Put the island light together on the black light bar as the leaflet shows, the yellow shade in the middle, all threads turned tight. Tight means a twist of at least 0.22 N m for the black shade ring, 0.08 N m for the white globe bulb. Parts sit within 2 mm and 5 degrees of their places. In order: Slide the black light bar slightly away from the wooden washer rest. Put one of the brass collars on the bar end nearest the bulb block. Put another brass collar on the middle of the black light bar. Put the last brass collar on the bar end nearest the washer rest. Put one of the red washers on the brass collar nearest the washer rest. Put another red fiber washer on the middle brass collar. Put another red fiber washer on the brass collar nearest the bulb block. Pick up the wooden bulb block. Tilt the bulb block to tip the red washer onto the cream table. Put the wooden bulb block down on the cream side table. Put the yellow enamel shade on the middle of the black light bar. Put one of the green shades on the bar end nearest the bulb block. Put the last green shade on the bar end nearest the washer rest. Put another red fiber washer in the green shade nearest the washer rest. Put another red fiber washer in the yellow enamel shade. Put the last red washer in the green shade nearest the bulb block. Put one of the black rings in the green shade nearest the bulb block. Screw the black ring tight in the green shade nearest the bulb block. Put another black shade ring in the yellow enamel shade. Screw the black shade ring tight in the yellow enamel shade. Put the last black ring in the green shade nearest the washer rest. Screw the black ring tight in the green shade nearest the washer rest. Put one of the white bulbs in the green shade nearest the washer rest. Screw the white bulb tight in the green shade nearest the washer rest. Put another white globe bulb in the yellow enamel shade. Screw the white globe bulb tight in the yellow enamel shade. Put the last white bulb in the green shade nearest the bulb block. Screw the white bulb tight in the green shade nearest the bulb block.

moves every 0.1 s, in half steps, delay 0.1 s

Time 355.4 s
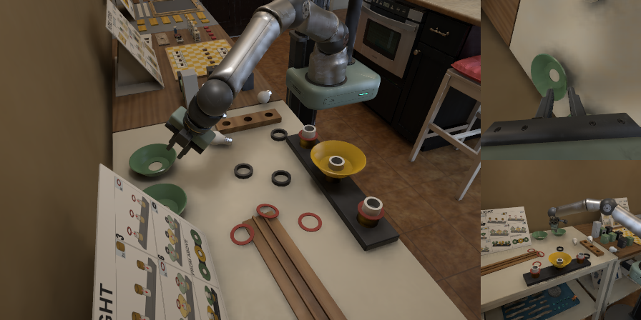C541 R452634410445581523574559469025e531563470

hold
R500506500
R492526502
R485546505
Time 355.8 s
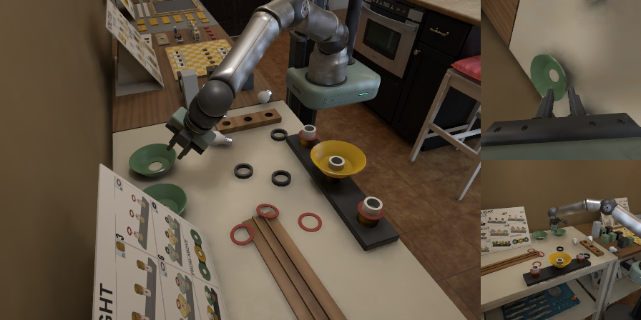C541 R452635410445581523574559469025e530564470

R480554508501498502500
R476550511
R478536509500500500500
R485522507
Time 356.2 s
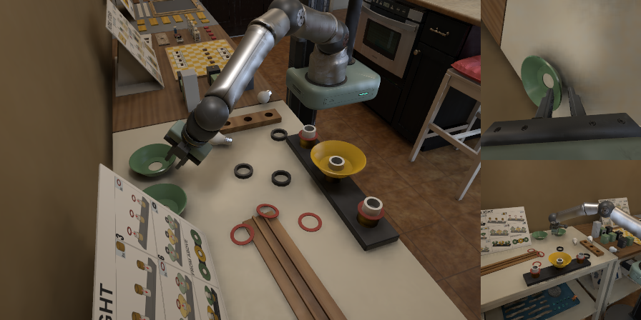C541 R447647412445580523574560469025e528570469

R494510502
R498502501
hold
R500500500500500500475
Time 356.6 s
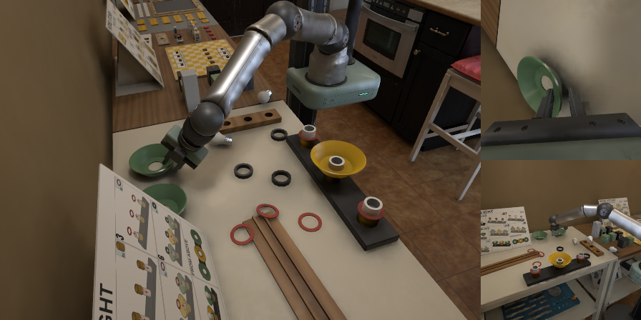C541 R446648413445580523574560469025e527570469

hold
hold
hold
hold
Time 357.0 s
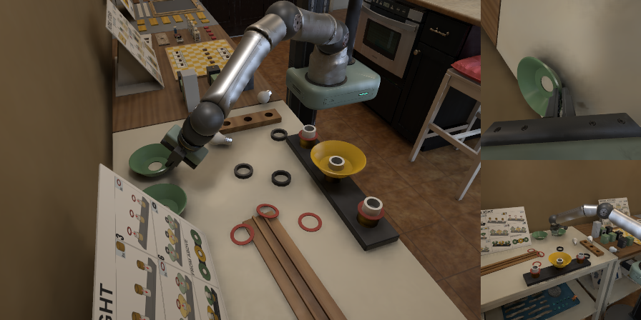C541 R446648413445580523574560469004e527570469

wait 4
R502502499
hold
hold
hold
R504476501
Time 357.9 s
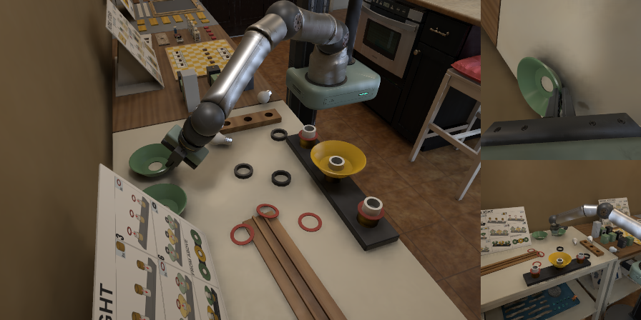C541 R446648413445580523574560469004e527570469

R515448502
R542430506
R576434508e541420525
R602450513
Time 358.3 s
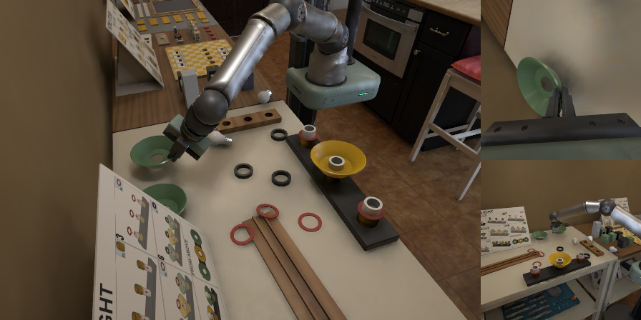C541 R453638413445580522574559469004e533558473

R618472516
R626482516
R629484517
R627484518
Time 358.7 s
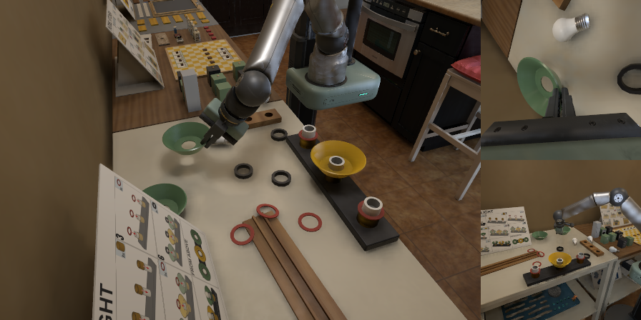C541 R479631417445580522574560469004e548542478

R627484518500500500500e556454525
R626484516e552460526
R626484516e553466522
R626484516e552470520
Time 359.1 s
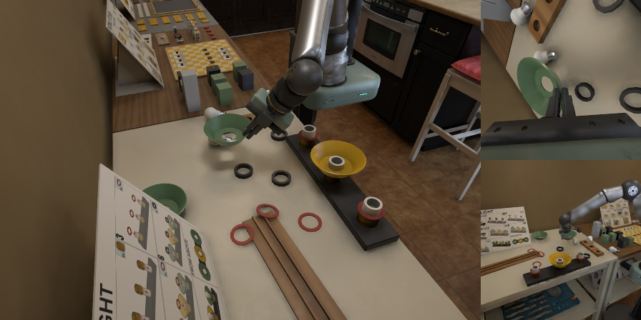C541 R507628420444580522574560469004e560532483

R626484516500502500500e550474518
R626484516e548478519
R628484515e545482518
R624484516500500500500
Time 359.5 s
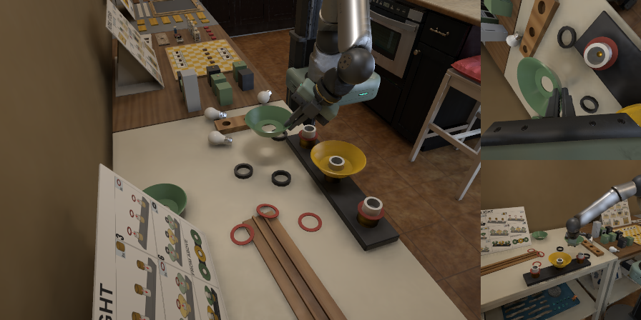C541 R535624424445580522574560469004e571527488

R613490515
R580508509
R545524503
R517520501
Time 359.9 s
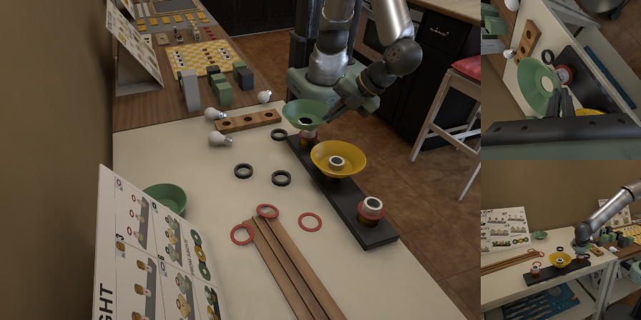C541 R557624427444580521574560469004e577526488

hold
R500500500
hold
R500500500
R498504501
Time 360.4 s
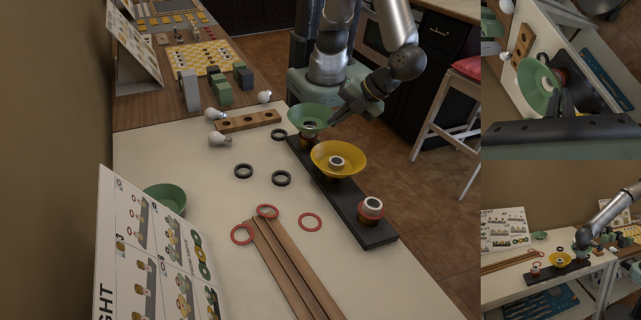C541 R558626427445580522574559469004e578527487

R499508502
R501510502
R500510500
R500512500
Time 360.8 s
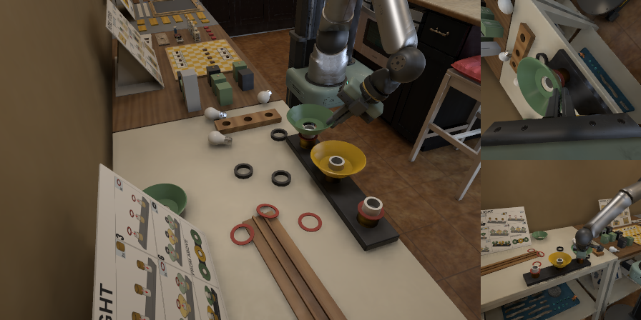C541 R558628427445580522574559468004e577527486

R500512500
R500510500
R500510500
R500510500
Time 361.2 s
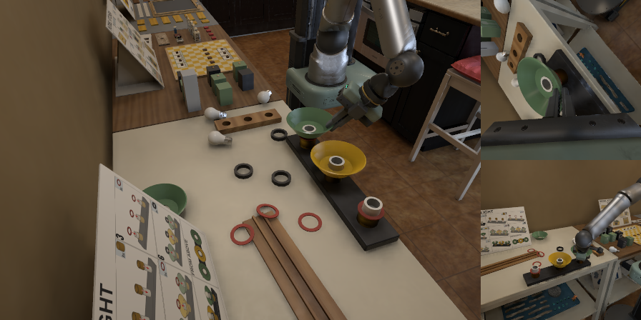C541 R558630427445580522574559468004e577528485

R500510500
R500510500
R500510500
R500510500
